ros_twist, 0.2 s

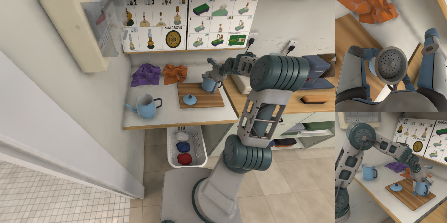R 752 -63 122, 65 14 -75, 21 -98 0, 85, tips 0 -50 157, 110 0 149, 0 54 158, -111 0 149. Base. Camera 14 169 679, 60 5 -80, 8 -100 0

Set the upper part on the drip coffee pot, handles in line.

twist: {linear: {x: -0.020, y: 0.033, z: 0.125}, angular: {x: 0.00, y: -0.01, z: 0.09}}
gripper: {position: 0.071}
thumb: {thumb_x: 0.000, thumb_y: 0.000, thumb_z: 0.000}
index: {index_x: -0.011, index_y: 0.000, index_z: 0.007}
middle: {middle_x: 0.000, middle_y: 0.000, middle_z: 0.000}
ring: {ring_x: 0.015, ring_y: 0.000, ring_z: 0.011}
cmd_vel: {linear: {x: 0.000, y: 0.000}, angular: {z: 0.00}}
